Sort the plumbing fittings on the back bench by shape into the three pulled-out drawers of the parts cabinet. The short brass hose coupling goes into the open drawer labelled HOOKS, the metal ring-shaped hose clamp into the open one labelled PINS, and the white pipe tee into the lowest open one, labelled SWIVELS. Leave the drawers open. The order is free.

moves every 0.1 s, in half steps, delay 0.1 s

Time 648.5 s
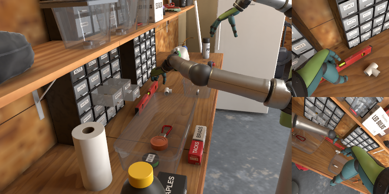C525 R598558551500600500408500539096t515488623i521606624m504606625r487607622l472604602e697534574 L513629585504593536590513458039t515490625i515416626m507457574r490460566l479461559e552583473

L550552573517486481500
L548556568517486481500
L532548548512490487500
L519536529508494493500
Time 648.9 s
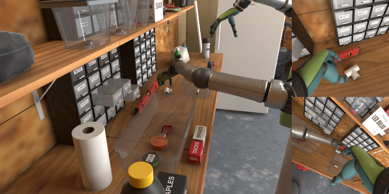C525 R598558551500600500408500539096t515488623i521606624m504606625r487607622l472604602e697534574 L526642603513586550595503469039t515490625i515416626m507457574r490460566l479461559e558594487

L507520514
L504510505502500499500
hold
hold
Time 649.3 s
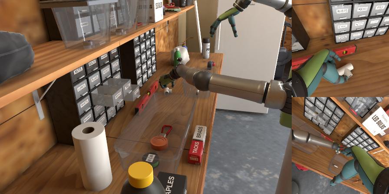C525 R598558551500600500408500539096t515488623i521606624m504606625r487607622l472604602e697534574 L528646606514584553595502470039t515490625i515416626m507457574r490460566l479461559e560597489

hold
L502514510
L504528522e520514527
L508540529
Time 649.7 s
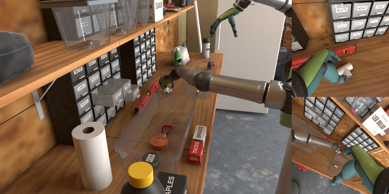C525 R598558551500600500408500539096t515488623i521606624m504606625r487607622l472604602e697534574 L528649608514584553595502470039t515490625i515416626m507457574r490460566l479461559e562598492

L507540530
L506534523
L504524516
L501514508
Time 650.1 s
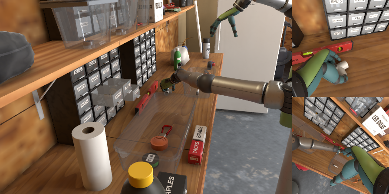C525 R598558551500600500408500539096t515488623i521606624m504606625r487607622l472604602e697534574 L529656613514584552595502470039t515490625i515416626m507457574r490460566l479461559e566603497

L501506504
L501506502
hold
hold
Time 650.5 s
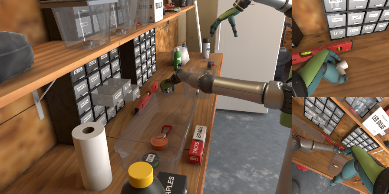C525 R598558551500600500408500539096t515488623i521606624m504606625r487607622l472604602e697534574 L529656614514584552595503470039t515490625i515416626m507457574r490460565l479461559e568604499

hold
Lt500495500i500505500
Lt500490500i500511500
Lt500489500i500512500
Lt500500499i500501500
Lt501494499i501506499m500500499r500500499
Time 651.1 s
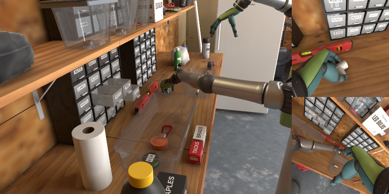C525 R598558551500600500408500539096t515488623i521606624m504606625r487607622l472604602e697534574 L529656614514584552595503470027t515483625i515425626m507457574r490460565l479461559e568604499

Lt501486497i502514497m500500497r500500497l500499498
Lt502477495i503522494l501500497
Li502520495m500500497r500500497l501500497
L501492496t501477495i502520495m500500497r500500497l501499497
L498470488500496500500m500500497l500500497
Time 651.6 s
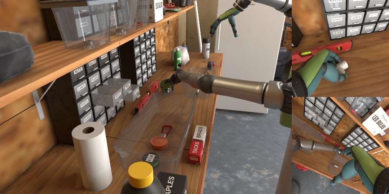C525 R598558551500600500408500539096t515488623i521606624m504606625r487607622l472604602e697534574 L529656614514584552595503470024t516482624i516428625m507457571r490460563l479461557e568605499

L487444471497490503500t501478495m500500497r500500497l500500498
L476428447494484507500t502482496i502518496m500500497r500500497l500500498e463434456
L466428430493482509500t502484497i502515497m500500497l500499498e460428444
L461436423491480512500t502482497i502518496m500500497r500499498
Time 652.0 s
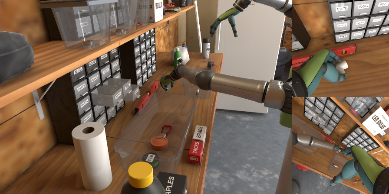C525 R598558551500600500408500539096t515488623i521606624m504606625r487607622l472604602e697534574 L526646607508585551597505477024t515481624i515427625m507457567r490460559l479461554e562596493

L457442418491478512500t502480496i502520495m500500497l500499499
L454446415491478512500t502478495i502521494m500499498r499499499l500499499
L453448413491480510500r499499499e477454444
L454450415491480510500m500499499l500499499e483456447
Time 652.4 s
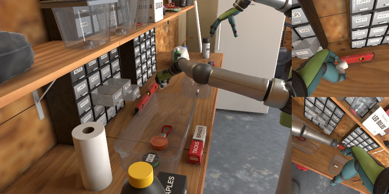C525 R598558551500600500408500539096t515488623i521606624m504606625r487607622l472604602e697534574 L517633589492588547599513492024t515481624i515427625m507456564r490459557l479459552e555584480

L454450415491478512500e485460448
L454452415491478512500m500499499r500499499e488466451
L451452418491478510500e492470454
L441454421491478510500e494474462
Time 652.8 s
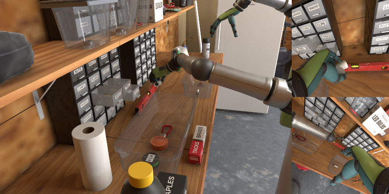C525 R598558551500600500408500539096t515488623i521606624m504606625r487607622l472604602e697534574 L506622570478589539598521507025t515481624i515427625m507455563r490458557l478458551e552575468

L430460436491478512500t501482496i502517496e499484481
L413468455491478512500t501484497i502515497e504496505
L401482481491480510500t501486498i502513498e509512535
L395494504493484509500t501490499i501509499r500499499e516528567
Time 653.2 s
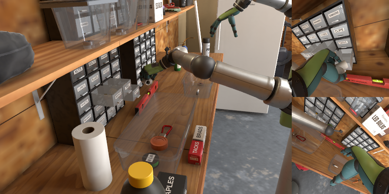C525 R598558551500600500408500539096t515488623i521606624m504606625r487607622l472604602e697534574 L491613555465589529593529522025t515481624i515427625m507455563r490457556l478458551e551572464

L411502518495488508500t501488498i501512498
L437504519498492505500t501486498i501514497
L463504516499496504500t501484497i501517496
L480502509t501482496i502519495
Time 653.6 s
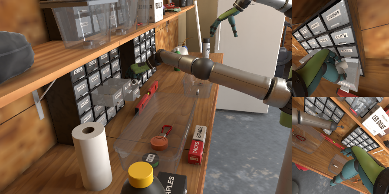C525 R598558551500600500408500539096t515488623i521606624m504606625r487607622l472604602e697534574 L472613557459589521589534529026t515481624i515427625m507455562r490457556l478458551e555579478

L493502505t501484497i502516497
L499500503t501491499i502509499
hold
hold
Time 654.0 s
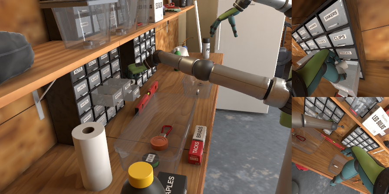C525 R598558551500600500408500539096t515488623i521606624m504606625r487607622l472604602e697534574 L469613558458588521589535530026t515481624i515427625m507455562r490457555l478458551e557581482

L490500508501500504500
L484504514502500506500
L486526514
L488548507
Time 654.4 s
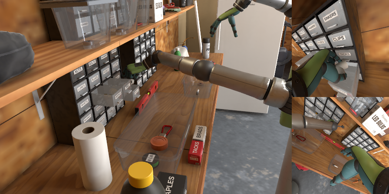C525 R598558551500600500408500539096t515488623i521606624m504606625r487607622l472604602e697534574 L467613559456587522588537530026t515482624i516427626m507455562r490457555l478458551e558583485

L488556502
L491554503
L491544503
L492536503
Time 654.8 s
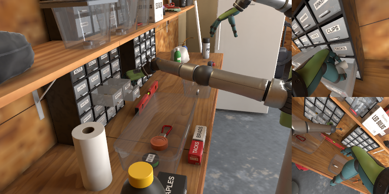C525 R598558551500600500408500539096t515488623i521606624m504606625r487607622l472604602e697534574 L465624561456587522588537530026t515482624i516427626m507455562r490457555l478458551e559591488

L494526502
L496516501t500493499i500507499
L498508501t500498500i500502500
Lt500501500i500499500
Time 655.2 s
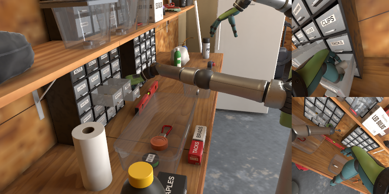C525 R598558551500600500408500539096t515488623i521606624m504606625r487607622l472604602e697534574 L463630561456587522588537530026t515482624i515427626m507455562r490457555l478458551e561596491

Lt500501500
Lt500502500i500498500
Lt500502500i500498500
Lt500503500i500497500
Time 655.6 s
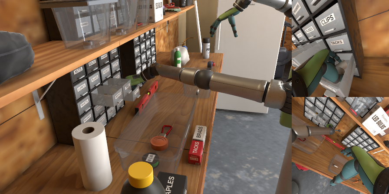C525 R598558551500600500408500539096t515488623i521606624m504606625r487607622l472604602e697534574 L463630561456587522588537530029t515484625i515424626m507455562r490457555l478458551e561596491

Lt500502500i500497500m500501502r500501502l500501501
Lt501500500m500501506r500502504l500501504
Lt500499500m500502507r500503505l500501503
Lm500501507r500502506l501501505
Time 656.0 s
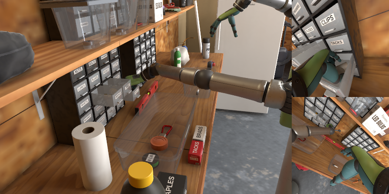C525 R598558551500600500408500539096t515488623i521606624m504606625r487607622l472604602e697534574 L463630561456587522588537530032t515486625i515422626m507456565r490458557l478459552e561596491

Lm500500506r500501503l500500503
Lr500500502l500500503
Lr500500502l500500502
Lm500500501
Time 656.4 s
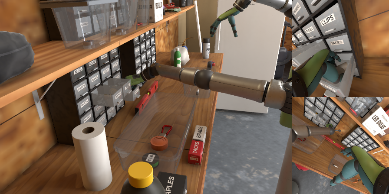C525 R598558551500600500408500539096t515488623i521606624m504606625r487607622l472604602e697534574 L463630561456587522588537530031t515485625i515421626m507456573r490460563l478460557e561596491

L502498499r500500502
L502492499r500500502l501500501
L504482499
L508472499
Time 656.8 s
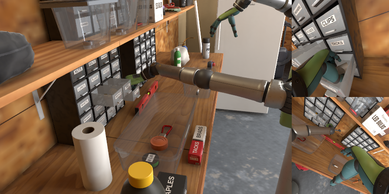C525 R598558551500600500408500539096t515488623i521606624m504606625r487607622l472604602e697534574 L463629561456587522588537530031t515485625i515421626m507456574r490460565l478460559e561595491

L512462498l500501501
L514458497e491460480
L514456497
L514454497
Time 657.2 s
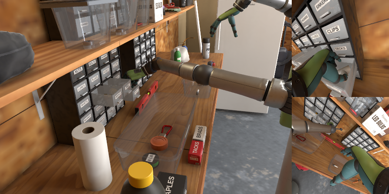C525 R598558551500600500408500539096t515488623i521606624m504606625r487607622l472604602e697534574 L466620560455587522588538530031t515485625i515421626m507456574r490460566l478461560e559587486

L518456498
L541466489
L564478477
L578484469e478446427
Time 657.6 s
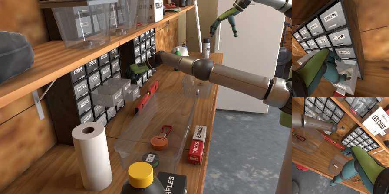C525 R598558551500600500408500539096t515488623i521606624m504606625r487607622l472604602e697534574 L475612558455587522588538530031t515485625i515421626m507456574r490460566l478461560e555578477

L584488469e487450435
L584492469e491460446
L581496470e494470453
L564498477e496480467
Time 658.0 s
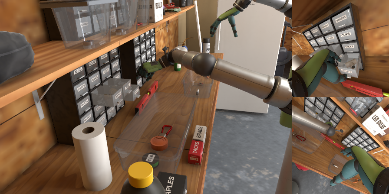C525 R598558551500600500408500539096t515488623i521606624m504606625r487607622l472604602e697534574 L493610551455586522588538530031t515485625i515421626m507456574r490460566l478461560e553569464

L544498486e499488479
L521500492e499494492
hold
L500502500
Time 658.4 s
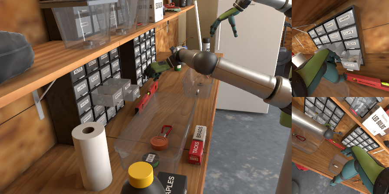C525 R598558551500600500408500539096t515488623i521606624m504606625r487607622l472604602e697534574 L499610549455587522588538530031t515485625i515421626m507456574r490460566l478461560e553567462

hold
hold
hold
hold
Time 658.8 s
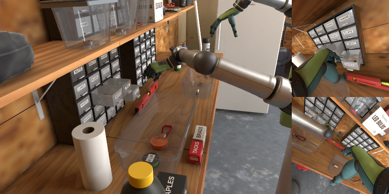C525 R598558551500600500408500539096t515488623i521606624m504606625r487607622l472604602e697534574 L499610549455587522588537530031t515485625i515421626m507456574r490460566l478461560e553567462

hold
hold
hold
hold
